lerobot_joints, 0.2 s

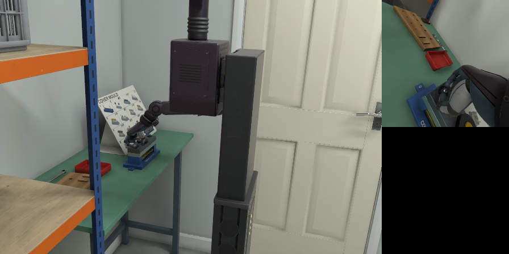R joints -11 47 -6 107 50 -51 -10, 393 -284 93, -1 0 -100, 91 41 -1, 9, tips 14 24 91, 15 55 91, 6 36 62, -8 34 55, -19 33 48. Torso joints 810. Base. Camera -247 1107 663, 25 -92 -30, -96 -28 4
{"j1.pos": -11.2, "j2.pos": 47.0, "j3.pos": -5.7, "j4.pos": 107.2, "j5.pos": 49.9, "j6.pos": -50.7, "j7.pos": -10.2, "grip.pos": 11, "thumb_x.pos": 14.0, "thumb_y.pos": 23.9, "thumb_z.pos": 90.5, "index_x.pos": 14.5, "index_y.pos": 54.8, "index_z.pos": 91.4, "middle_x.pos": 5.5, "middle_y.pos": 36.0, "middle_z.pos": 62.2, "ring_x.pos": -8.3, "ring_y.pos": 33.9, "ring_z.pos": 55.1, "little_x.pos": -18.5, "little_y.pos": 33.4, "little_z.pos": 48.1, "t1.pos": 810.0, "forward.pos": 0.0, "left.pos": 0.0, "turn_left.pos": 0.0}

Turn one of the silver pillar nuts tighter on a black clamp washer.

{"j1.pos": -7.9, "j2.pos": 51.5, "j3.pos": -9.7, "j4.pos": 102.2, "j5.pos": 65.6, "j6.pos": -48.6, "j7.pos": -29.0, "grip.pos": 11, "thumb_x.pos": 13.4, "thumb_y.pos": 24.2, "thumb_z.pos": 90.4, "index_x.pos": 14.2, "index_y.pos": 54.5, "index_z.pos": 91.2, "middle_x.pos": 5.5, "middle_y.pos": 36.1, "middle_z.pos": 62.3, "ring_x.pos": -8.3, "ring_y.pos": 34.0, "ring_z.pos": 55.4, "little_x.pos": -17.5, "little_y.pos": 32.4, "little_z.pos": 49.8, "t1.pos": 811.5, "forward.pos": 0.0, "left.pos": 0.0, "turn_left.pos": 0.0}
